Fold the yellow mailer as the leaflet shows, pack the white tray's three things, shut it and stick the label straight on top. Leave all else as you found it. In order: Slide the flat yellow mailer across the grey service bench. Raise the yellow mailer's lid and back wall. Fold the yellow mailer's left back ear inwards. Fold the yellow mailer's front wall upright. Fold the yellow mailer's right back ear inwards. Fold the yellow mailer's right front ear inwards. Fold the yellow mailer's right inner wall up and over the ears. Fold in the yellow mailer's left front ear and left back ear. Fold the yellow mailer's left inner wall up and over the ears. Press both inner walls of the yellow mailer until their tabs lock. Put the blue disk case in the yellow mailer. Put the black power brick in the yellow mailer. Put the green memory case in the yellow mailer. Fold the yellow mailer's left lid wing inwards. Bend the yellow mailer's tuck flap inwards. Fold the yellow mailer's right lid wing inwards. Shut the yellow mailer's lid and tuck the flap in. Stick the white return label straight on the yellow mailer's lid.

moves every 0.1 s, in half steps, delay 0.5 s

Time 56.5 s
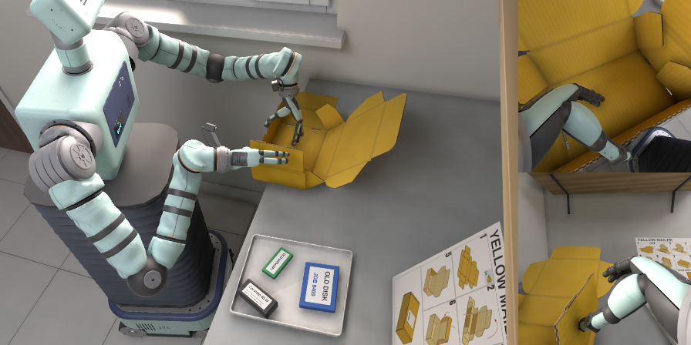C549 R491703434565554553574469441080t512489603i518585605m503586605e415719364 L495727480438573471422446531081t513507602i518411604m504410605e447708540

R518526492538506527500t502509504e496506510
R520526494538506530500t502509503e499504510
R525528493538504530500t500508502
R541532491534496528500t498506502
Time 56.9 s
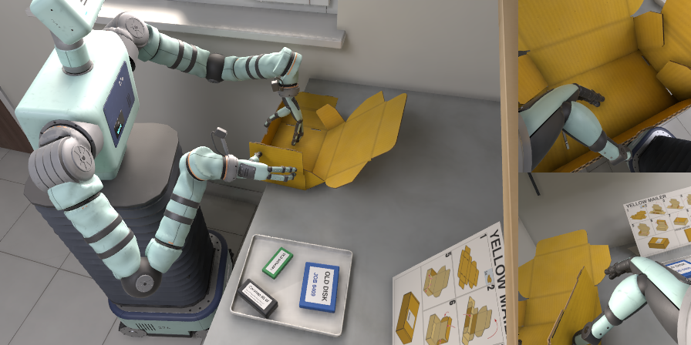C549 R493707430559547566574503432080t514481599i518589604m504590605e410722366 L495727480438573471422446531081t513507602i518411604m504410605e447708540

R555536488531488529500t497504501
R567540486527482530500 Lm495490497
R570538486522476526500
R552524497515466516500t499501500
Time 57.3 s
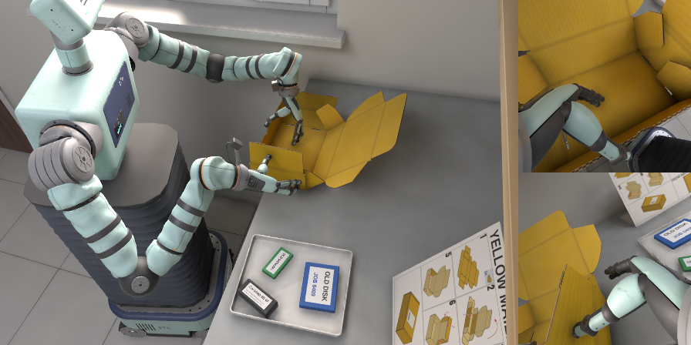C549 R497713429553537577566539436080t517491603i518589604m504590605e410723368 L495727480438573471422446531081t513507602i518411604m504410605e447708540

R531510507507458507500t500500499 Lm495490498
R518502513504454501500t500500499
R512498519504454498500
R511496524506454497500 Lm496490499
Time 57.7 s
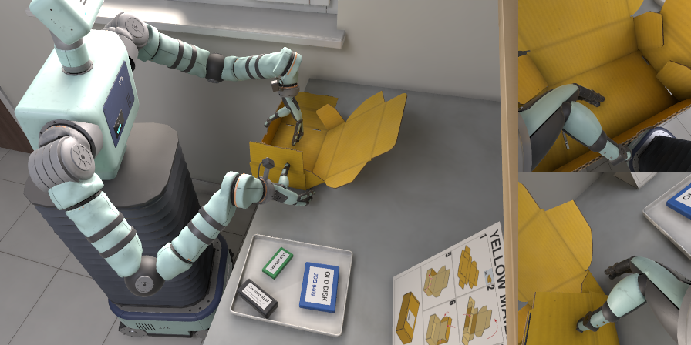C549 R509721427536528589560566455080t513495604i518589604m504590605e419716364 L495728480438573471422446531081t513507602i518411604m503410605e447708540

R505494527508458494500t501500500
R483486525507478490500
R461480521502500486500 Lm496489499
R454478517499512486500
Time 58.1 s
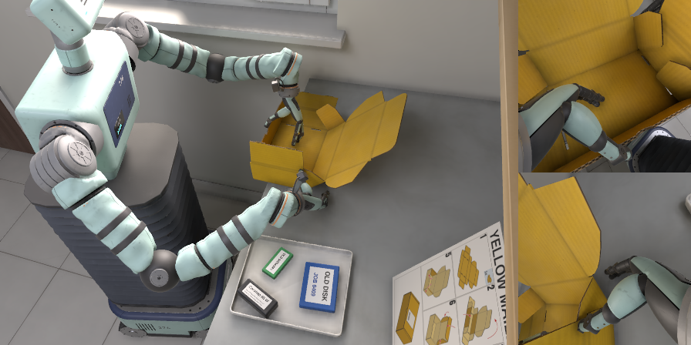C549 R515724428504523597567571480080t513494603i518589604m504590605e430709365 L495728480438573471422446531081t513507602i518411604m503410604e447708540

R458482521499518486500e454534490
R477494531498526487500e464536510
R493504537495532490500t501500500m500498500e471536525 Lt500499500
R497514535492538488500t501501500
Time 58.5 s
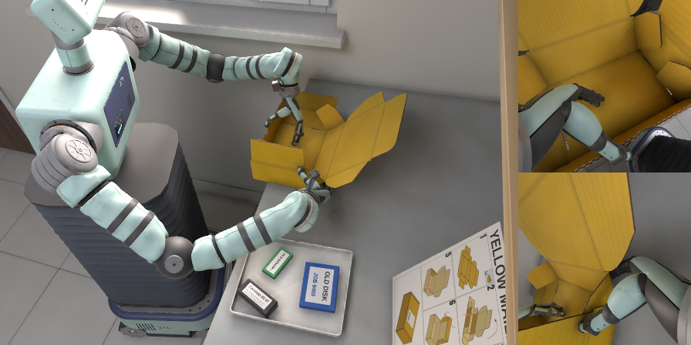C549 R513722433483518597574567500080t513494603i518589604m504590605e431709367 L495728480438573471422446531081t513507602i518411604m503411605e447708540

R495520528488542483500m500497500
R492520514484544485500
R490516502483546489500m499500500 Lt501499501
R488512495483546495500t496501500m500501500
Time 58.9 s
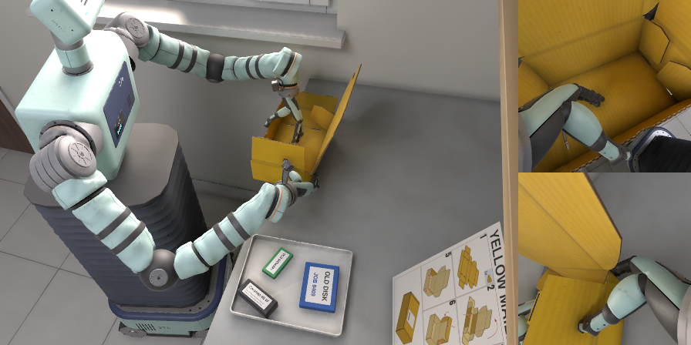C549 R507719438502521598579559486080t513494603i518589604m504592605e422716368 L495727480438573471422446531081t513507602i518411604m503410605e447708540

R484506494480546501500t494502500e470528565 Lm496489498
R483500495473540500500t493502500e486514550
R483494495463532499500t492502500e496508548
R483490498457524499500t491502500e505504548
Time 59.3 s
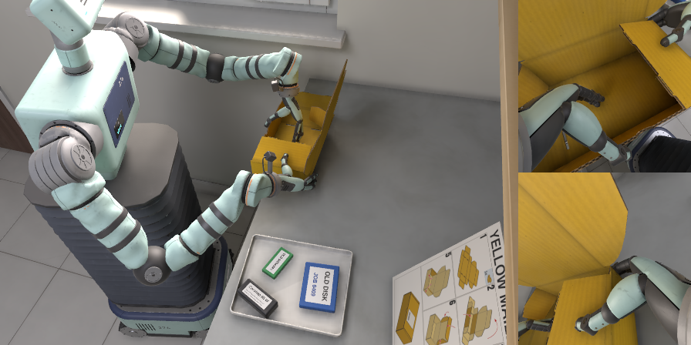C549 R507723441533528590576548457080t518493603i518590604m504589605e412726379 L495727480438573471421446531081t513507602i518411604m503410606e447708540

R483486501453518500500t490502500e512500543 Lt500498500
R485484502450514500500t489501500
R487484505449510499500t489501500 Lm496489497
R492486509450500498500t489500499 Lt499499500
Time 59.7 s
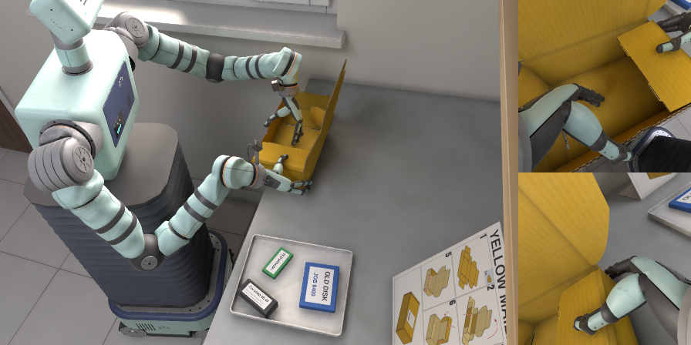C549 R504724439559541570560537429080t519494603i518589604m504590605e408730391 L495727480438573471422446531081t514508603i518411604m504410606e447708540

R495488512452488499500t490500499e528488490
R499488513453482498500e533486479
R502488513455478499500e533484476 Lm495490498
R502490515456478500500e533482476
